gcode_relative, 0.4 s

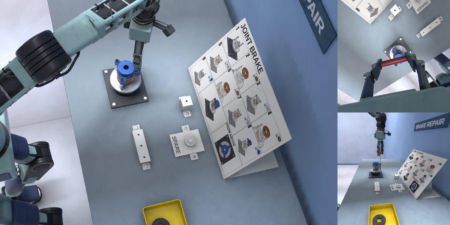R 529 172 1039, 0 1 -100, -40 -91 -1, 78. Base. Camera 278 -641 2384, 19 39 -90, 96 -25 9

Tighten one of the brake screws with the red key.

G91 G1 X-0.6 Y0.6 Z-1.4 A0.2 B0.2 C-43.1 S67.9
